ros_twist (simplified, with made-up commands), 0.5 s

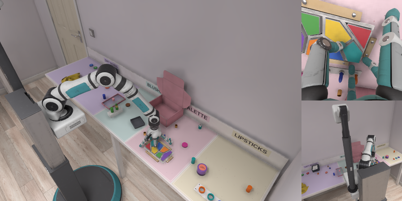R 482 -386 32, 0 0 -100, 65 76 0, 58, tips 0 -36 146, 101 -33 140, 22 30 147, -23 31 146, -109 -36 132. Base. Camera -178 -1058 1213, 52 55 -65, 71 -70 -2

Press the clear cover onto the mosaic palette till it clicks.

twist: {linear: {x: 0.012, y: 0.096, z: 0.120}, angular: {x: -0.30, y: -0.35, z: 0.21}}
gripper: {position: 0.041}
thumb: {thumb_x: 0.000, thumb_y: 0.014, thumb_z: 0.000}
index: {index_x: 0.000, index_y: 0.000, index_z: 0.000}
middle: {middle_x: -0.009, middle_y: -0.013, middle_z: 0.000}
ring: {ring_x: 0.010, ring_y: -0.015, ring_z: 0.000}
little: {little_x: 0.000, little_y: 0.000, little_z: 0.000}
cmd_vel: {linear: {x: 0.000, y: 0.000}, angular: {z: 0.000}}
